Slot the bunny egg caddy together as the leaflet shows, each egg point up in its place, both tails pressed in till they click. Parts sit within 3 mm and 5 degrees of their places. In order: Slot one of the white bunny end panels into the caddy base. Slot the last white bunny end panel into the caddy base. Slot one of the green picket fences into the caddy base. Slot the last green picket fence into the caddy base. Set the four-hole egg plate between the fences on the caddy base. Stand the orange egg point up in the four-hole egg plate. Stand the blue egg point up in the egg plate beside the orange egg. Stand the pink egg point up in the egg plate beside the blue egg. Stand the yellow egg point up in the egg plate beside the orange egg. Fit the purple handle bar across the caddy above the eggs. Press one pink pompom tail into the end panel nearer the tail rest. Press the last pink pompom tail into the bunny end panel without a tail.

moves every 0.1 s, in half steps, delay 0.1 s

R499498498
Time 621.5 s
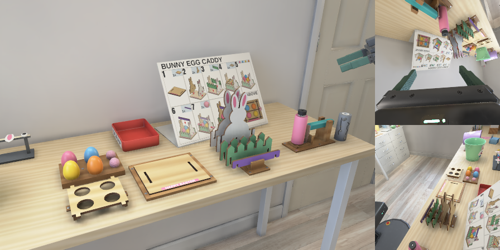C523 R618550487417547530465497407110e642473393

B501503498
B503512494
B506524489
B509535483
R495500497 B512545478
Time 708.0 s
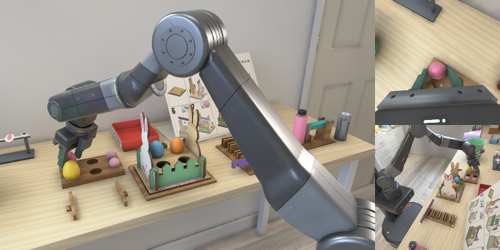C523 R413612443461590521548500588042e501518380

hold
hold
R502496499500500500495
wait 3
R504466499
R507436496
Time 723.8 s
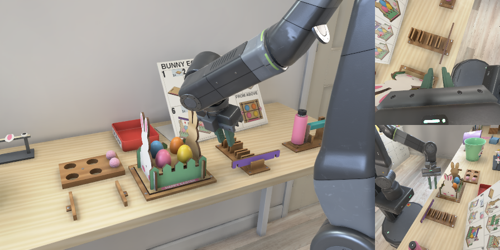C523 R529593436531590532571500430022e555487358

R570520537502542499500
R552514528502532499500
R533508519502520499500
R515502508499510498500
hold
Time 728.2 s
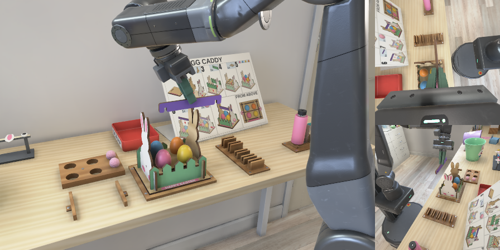C523 R500560431541589519541501409005e543490360

R449524539
R475536527500500500500
R495538510
R504530499
R503520497
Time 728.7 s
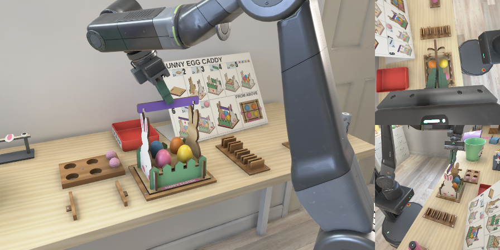C523 R488566438541589518541500409005e531495368

R502510499
R502502499
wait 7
R504498499
hold
hold
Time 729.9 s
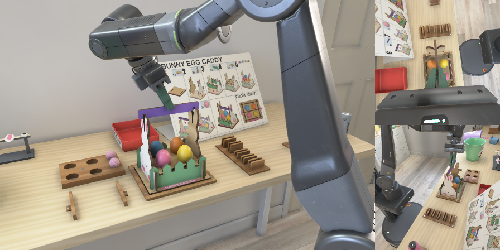C523 R488569438541589519541500409005e531495368

hold
R502512499
R502524499
R504530499
R504530501
R504528501500498500500
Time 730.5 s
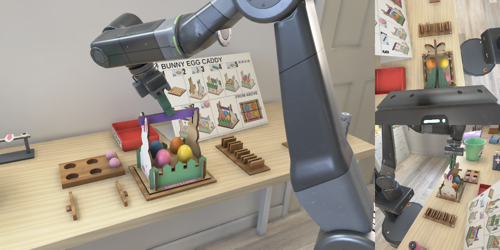C523 R488575438541589519541500409005e530496369

R502524499
R501520498
R502518499
R504514499
R504512499
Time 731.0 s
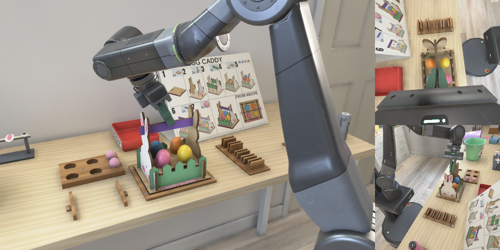C523 R488580439541589519542500409005e528496370

hold
hold
hold
R502500499500500500517
hold
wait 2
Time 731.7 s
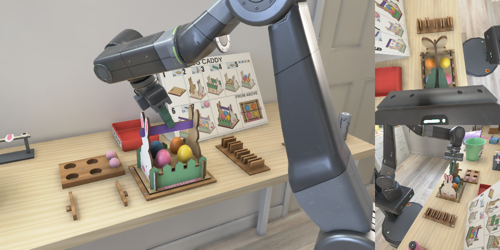C523 R488582438541589519542500409006e528497370

hold
hold
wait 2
R489472493
R478446488
R463426488500496500500
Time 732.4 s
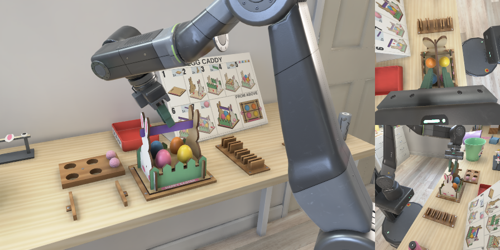C523 R486578438541589519542500409022e528497370

R450422494502488499522
R431438513506472498500
R420464531507458496500
R422496532509448495500
R434522524509446495500
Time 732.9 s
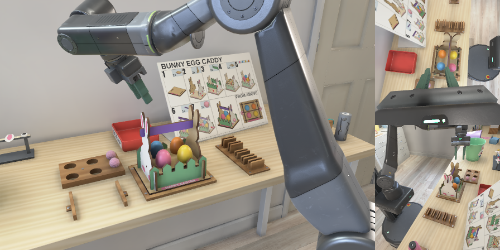C523 R469563441537587532563502422044e522499369

R449546511510446497500
R457564503510444497500
R465576494511444496500
R469584488511444496500
R473590485509444495500
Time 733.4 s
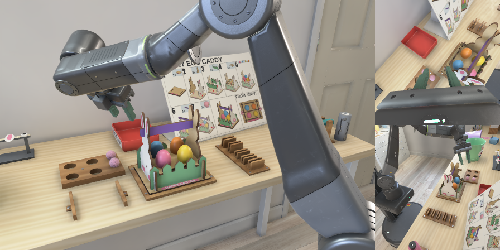C523 R455579443518582554593504464044e518500366

R474592485509446495500
R474590483508450498500
R476580482506454498500
R485558486506464498500
R493538490504478499500
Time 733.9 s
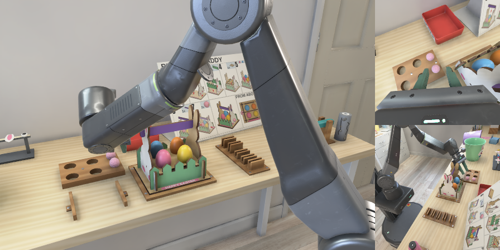C523 R448603439494577563600500510044e515502366

R498518494500490500500
hold
hold
hold
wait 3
R499518517
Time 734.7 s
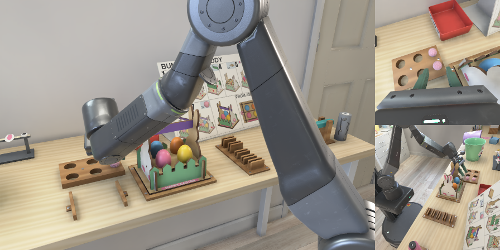C523 R447606438489577563599500517044e514503367

R495536533
R496538535
R499526523
R501512510
R503504503
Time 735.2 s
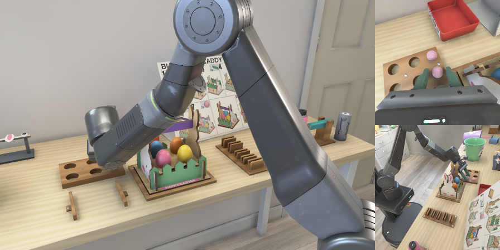C523 R446614444489577563599500517044e509508372

hold
R502498499502500499460
R502498499502500499460
R502498499500500500460
R502496499501500502468
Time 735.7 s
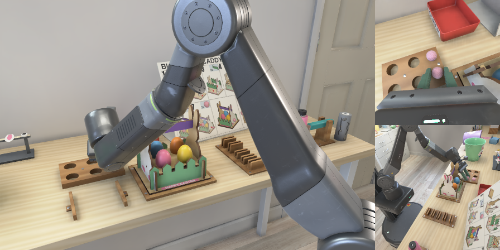C523 R446614445490576564599499517029e509508372

hold
R502498499500500500500
hold
hold
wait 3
R504470499499498498500
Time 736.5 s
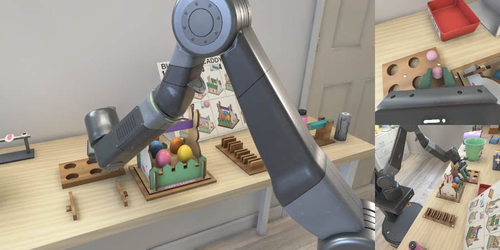C523 R445614445489576564599500517028e509508372

R505444496498494494500
R509452487492484480500
R511476480487474464500
R510492478485470459500
R510498478485468457500
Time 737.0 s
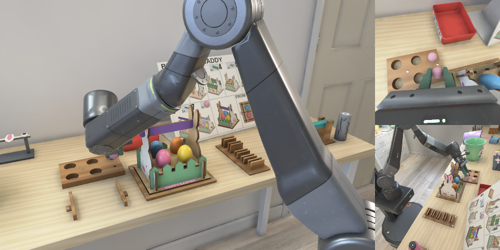C523 R447606443494581558595487528028e513505369

R512500478483468457500
R514500479483468457500
R514498479485468457500
R513498479485468457500
R513498479485468457500
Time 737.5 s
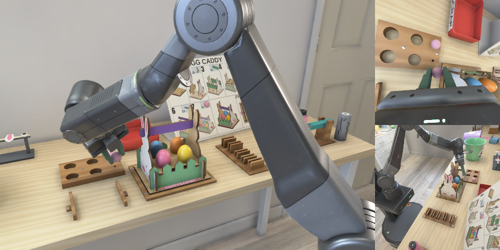C523 R450606437513588546570459558028e509507368

R515498481485468457500
R515496481485468459500
R513496481485468459500
R513496481485468457500
R514494483485468457500
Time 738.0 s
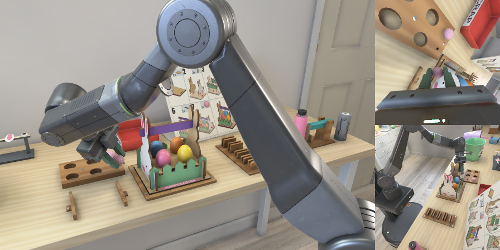C523 R453605431534584541529449581028e502512368

R514494483485468459500
R512494484485468459500
R512496484485468457500
R514496485485470459500
R524504489486472462500
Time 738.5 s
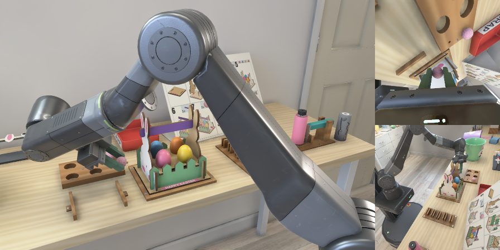C523 R455604427554572543483459590028e496517366

R533510498488474466500
R538518507492484480500
R535524512498496492500
R529518512
R519512507
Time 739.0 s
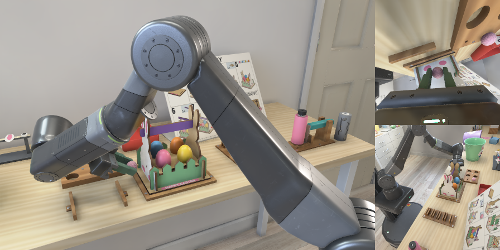C523 R463608427562562547459474588028e494519367

R509504501
hold
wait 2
R504498499
hold
hold
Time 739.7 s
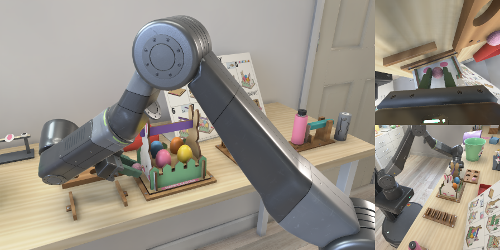C523 R465610428563562547459474588028e494519367

hold
R509498503
R514498506501498502500
R516498505
R514498504
R511498503
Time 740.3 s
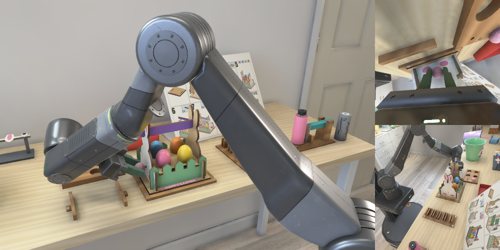C523 R468610429562562548459474587028e496518368

R511498503
R511500503
R509500503
R509502503
hold
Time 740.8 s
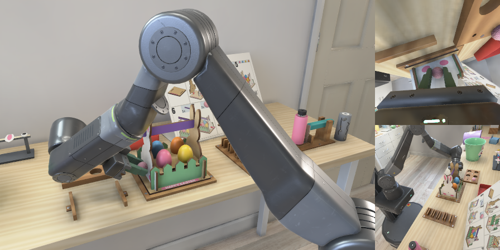C523 R469610430561563548459473587028e497517368

hold
R504500501
R502500499
R497500497
R497500497
R497500497
hold
R499498498
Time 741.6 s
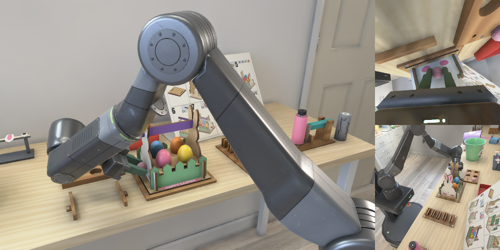C523 R469610430562562548459473587028e496517368

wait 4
R502498499
R504498501500500500516
hold
R504498501
hold
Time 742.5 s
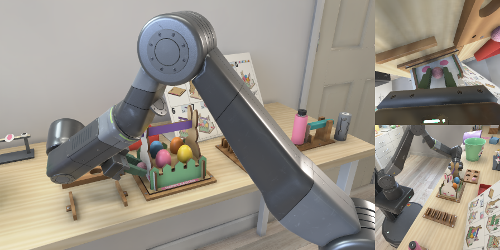C523 R469610430562562548459474587040e496517368

hold
hold
R485482486
R467466475501502504500
R462466478505512517500
R467478493511522530500
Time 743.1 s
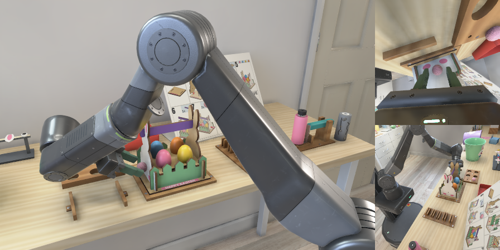C523 R465607427562562548459473587044e496517366

R473490508514530538500
R480500517515532541500
R485504519515532543500
R485504519515532543500
R483504520515530543500
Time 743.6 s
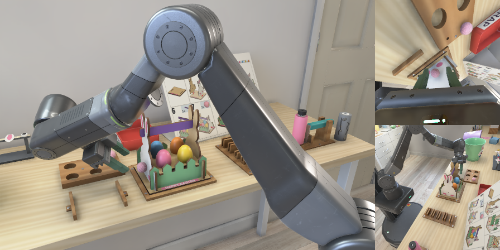C523 R458605429549576542496454589044e499514367

R483504520515530541500
R484502522515532541500
R484500522515532543500
R484500522515530543500
R482500522515530543500
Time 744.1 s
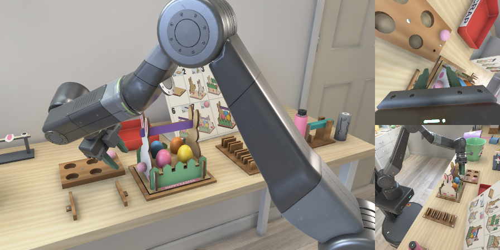C523 R452606436527587542545450574044e505510370

R482500522515532543500
R482500522515532541500
R484500524515530541500
R484498524515530543500
R484496524515532543500
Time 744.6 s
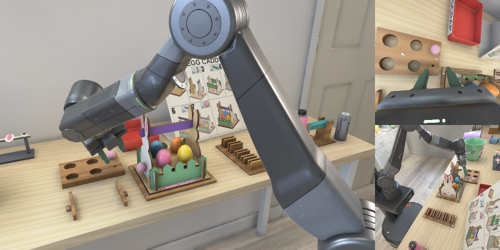C523 R447606442508587549578464551044e508508370

R484498524515532541500
R486498521514530540500
R487498519513526536500
R492498515511518528500
R495498510506512519500
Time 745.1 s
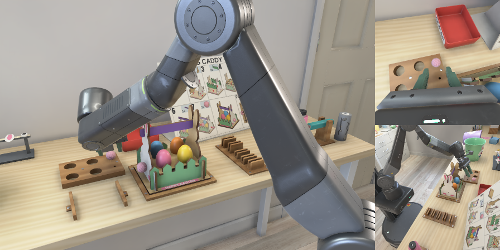C523 R442606448492579560597492523044e510507372

R499496504503506510500
hold
hold
R502498499
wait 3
R501518516
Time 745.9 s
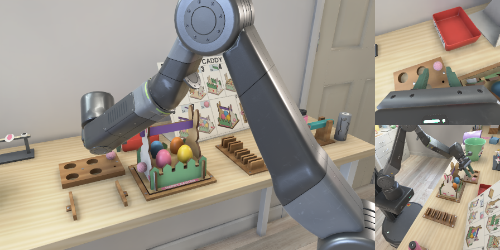C523 R441606449489577563598500518044e510507372

R497536532
R495538533
R499526523
R502512512
hold
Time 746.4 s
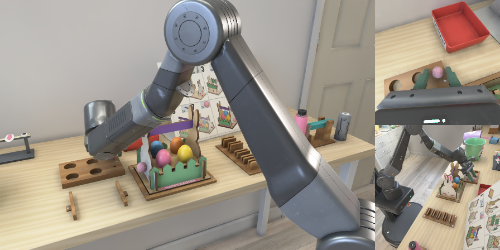C523 R440614456489577563598500518044e506512378

R502498499
R501498498500500500460
R502498499500500500460
R502498499500500500460
hold
R502498499500500500470
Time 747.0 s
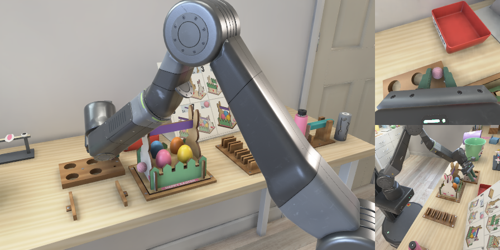C523 R440614456489577563598500518029e505513378

hold
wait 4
R502468499
R504436499497502503500
R510412499488508510500
R516404499479514515500
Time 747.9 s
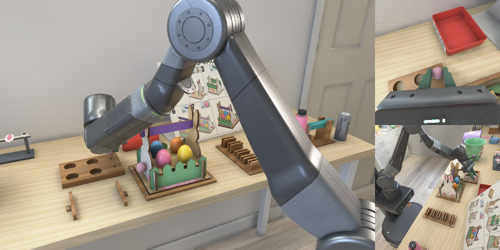C523 R440608456488577563599501517028e508510376

R523398499472518519500
R527400500469520522500
R541408504466522525500
R559420507462522526500
R579442511462522526500
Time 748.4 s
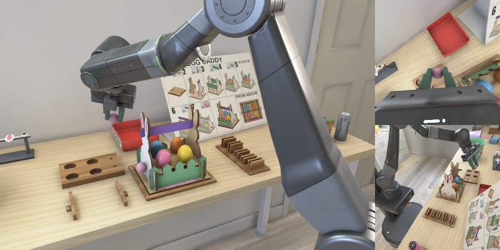C523 R449580457480589541597524495028e526498373

R590466514462522526500
R598484518465520523500
R602492519467520523500
R601496517469520522500
R600496518469518522500
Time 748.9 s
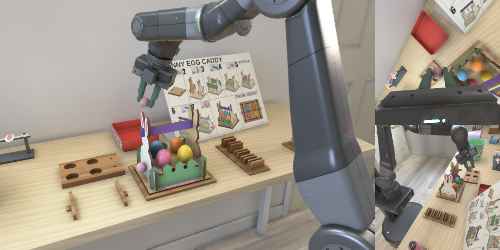C523 R471573461466592518587538469028e540494376

R598504514467518521500
R599514508465520523500
R592532495464522526500
R583548485464522526500
R570564476465520523500
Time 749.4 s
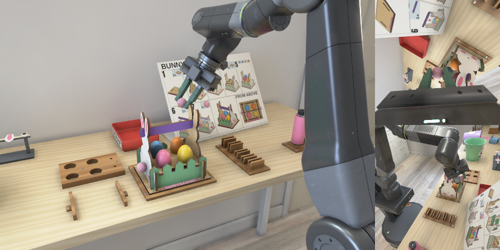C523 R497577464447585498569542441028e552493381

R560574469467520521500
R554578465469520520500
R549576462469518522500
R533574463472514519500
R510568465479512515500
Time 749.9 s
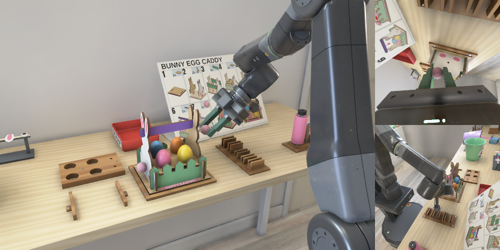C523 R514596456429568485547532418028e560497392

R489552470490508507500
R475534478496502501500
R474522485
R482514489
R492504494
